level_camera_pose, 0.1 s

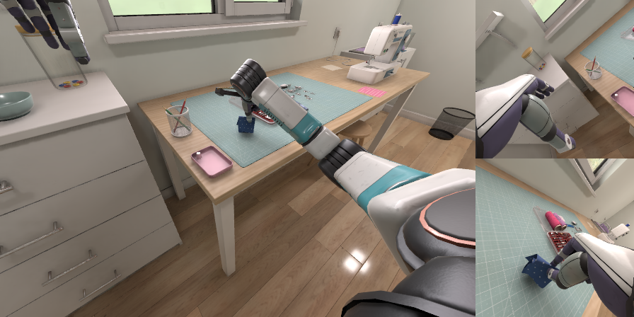R 47 327 610, 4 99 12, 25 -13 96, 0, tips 15 40 121, 17 54 121, 7 33 70, -8 29 64, -17 31 56. L -228 45 297, 0 100 0, 61 0 -79, 93, tips 15 10 122, 21 -103 119, 4 -105 123, -13 -106 119, -28 -102 98. Camera 1179, 0 65 76, 100 0 0
R512582403504599512525487596000t500500500i500500500m500500500r500500500l500500500 L443511324500600500561500421093t500500500i500500500m500500500r500500500l500500500

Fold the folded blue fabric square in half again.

R508581406501598519514481597000t501513495i502489496r500500499l501500501
